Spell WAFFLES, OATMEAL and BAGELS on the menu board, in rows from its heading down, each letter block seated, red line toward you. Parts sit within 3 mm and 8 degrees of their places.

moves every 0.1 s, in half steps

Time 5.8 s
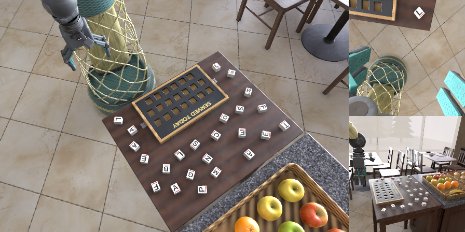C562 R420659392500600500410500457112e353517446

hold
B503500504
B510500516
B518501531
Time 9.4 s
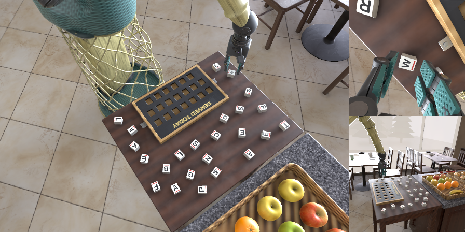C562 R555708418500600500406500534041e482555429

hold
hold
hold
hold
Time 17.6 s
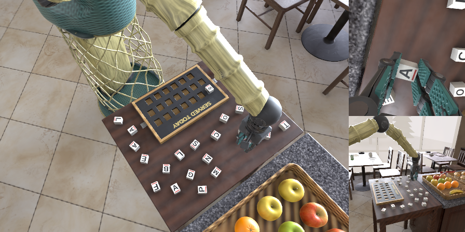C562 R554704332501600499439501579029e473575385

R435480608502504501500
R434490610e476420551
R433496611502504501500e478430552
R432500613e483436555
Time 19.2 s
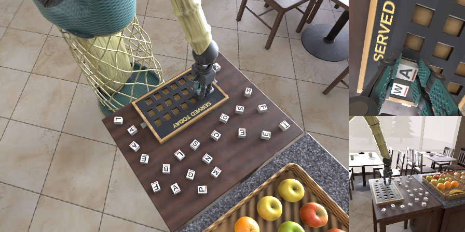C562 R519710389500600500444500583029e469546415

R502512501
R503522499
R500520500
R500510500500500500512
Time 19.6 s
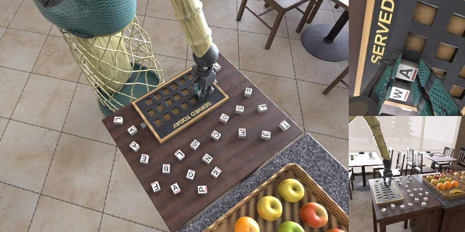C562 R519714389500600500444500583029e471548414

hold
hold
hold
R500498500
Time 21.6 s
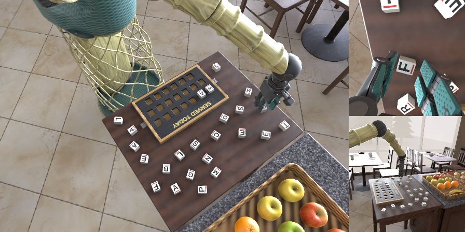C562 R581711371499600500402500479042e484586392

hold
hold
R501514503
R501526503
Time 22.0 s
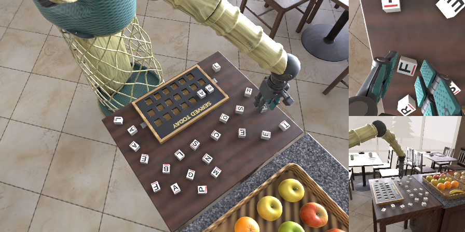C562 R581713372500600500402500478041e484587392

R501526503
R500516500500500500481
R499508502
hold
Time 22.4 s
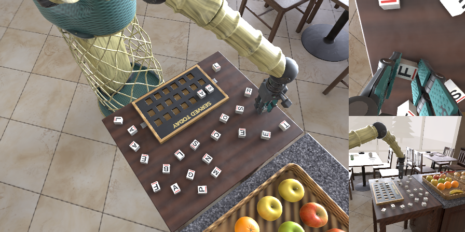C562 R581716372500600500402500478029e485589392

hold
R500496500
R500480500500500500491
R495460501500502500500e488472497
R474448505500512500500e477448500
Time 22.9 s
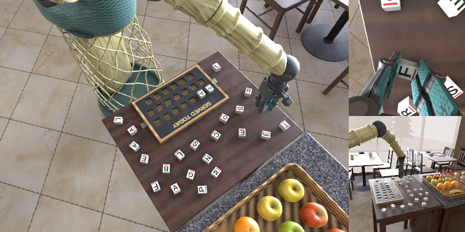C562 R581712372500600500402500479029e484586392

R448448508500524500500e466426505
R422456513500538500500e459412510
R401468517501548503500
R387480521501554503500
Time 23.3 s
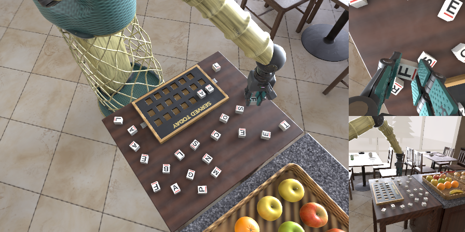C562 R565703374501600500400501505029e475568395

R384490521502556501500
R381496519502558501500
R381500519501556503500e466438533
R381504519501556503500e469444532
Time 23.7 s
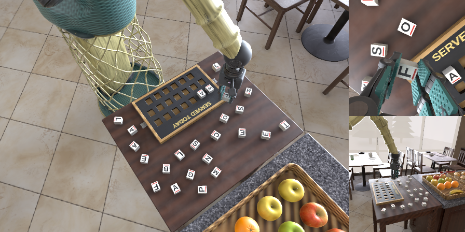C562 R540702378501600500411501546029e466551402

R384508518501556503500e475452534
R393512519502554501500e480462530
R405516517502546501500e486472524
R427518512501534503500e495486516
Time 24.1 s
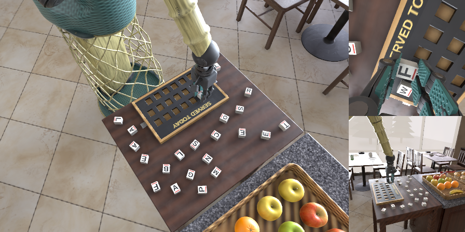C562 R519704382501600500433501574029e462542408

R454522507499522502500e503500507
R479526504499512502500
R493528503
R500518500
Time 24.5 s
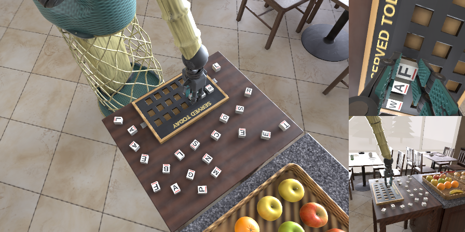C562 R510710383500600500444500583029e463544409

hold
hold
hold
R502508501
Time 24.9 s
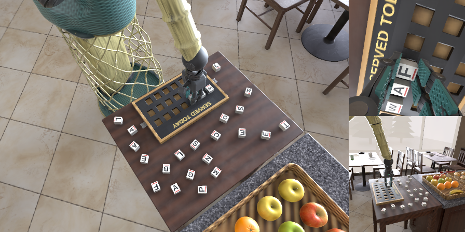C562 R510710383500600500444500583029e464544408

R502518501
R502516501
R499510502500500500511
R499504502
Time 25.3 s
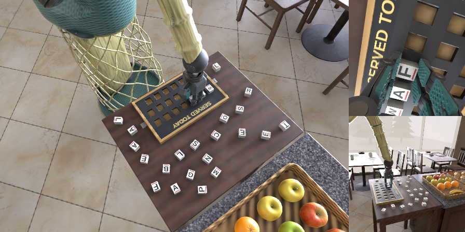C562 R510713383500600500444500583033e466547408

hold
hold
R500496500
R499478502
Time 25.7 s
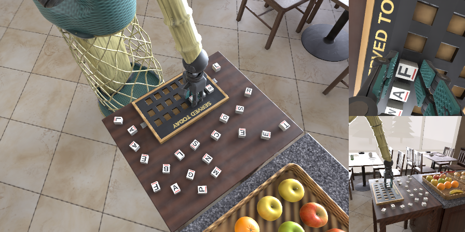C562 R510714383500600500444500583041e466547408

R497462498
R490466478500502500500
R481478454
R470486426500504500500
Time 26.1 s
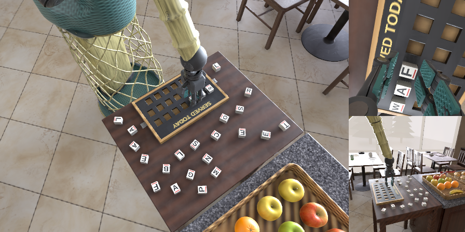C562 R509707380500600500445500583041e460542407

R461488406500506500500e456498438
R455488396500508500500
R455490393500508500500
R455492393500508500500
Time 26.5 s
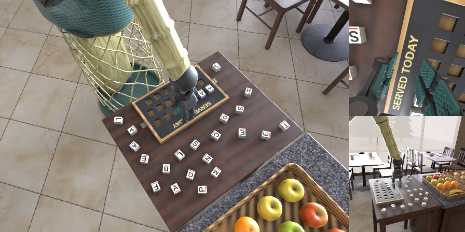C562 R500705360500600500448500586041e450543393

R454494390500506500500e453514439
R453498392499506502500e455518440
R455500393497508501500
R458502392498508499500
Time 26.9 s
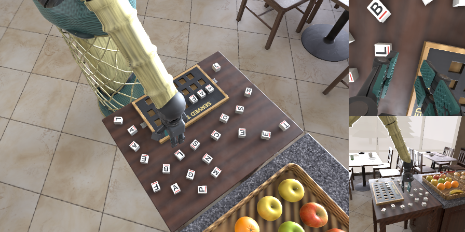C562 R489704333500600501454500589041e440546379

R456504391498506499500
R453506392499506502500e463532445
R453510392499508502500e465536446
R460514401498508499500e467538450
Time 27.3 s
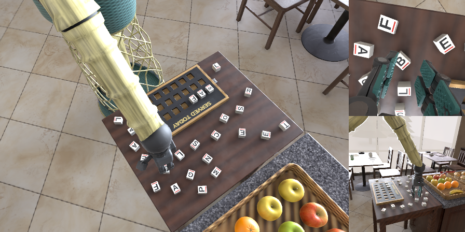C562 R480705312500600501458499591041e432553367

R464518413498506499500e474538454
R473524437497504501500e487536464
R483526459
R494518482
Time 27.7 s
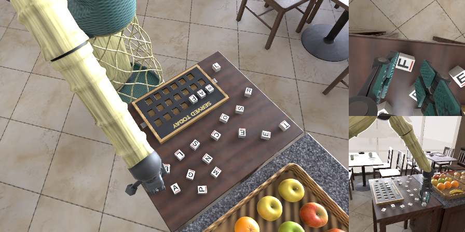C562 R473711294500600500461500592041e427561358

R500504496
R501498503500502500500
hold
hold
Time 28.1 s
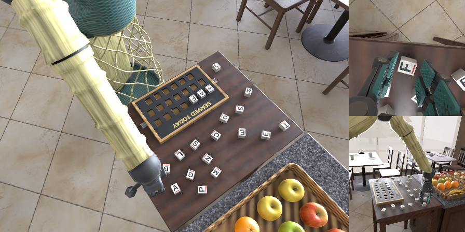C562 R473711294500600500462500593041e428562358

R501516503
R501528505500498500500
R501526503
R502514501498500499482
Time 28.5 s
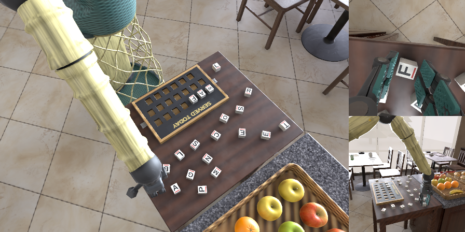C562 R473715294500600500461500592041e429565356

R499506502
R501500503500500500500
hold
R500496500
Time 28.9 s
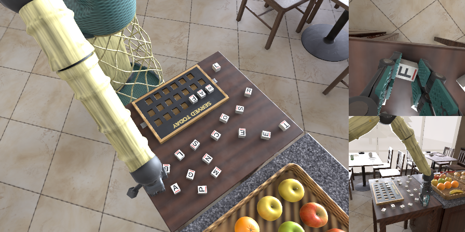C562 R473717294500600500461500592029e429565356

R499480502500500500491
R501460505
R510446527500498500500
R517444553500496500500
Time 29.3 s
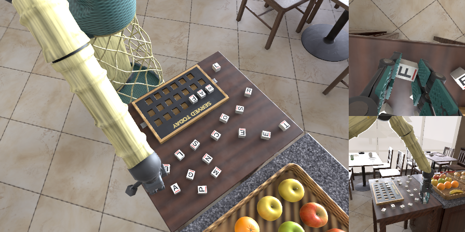C562 R473711295500600500461500592029e428560359

R527454579499494502500e512446549
R533466600499494502500
R539480613502492501500
R540488615502492501500
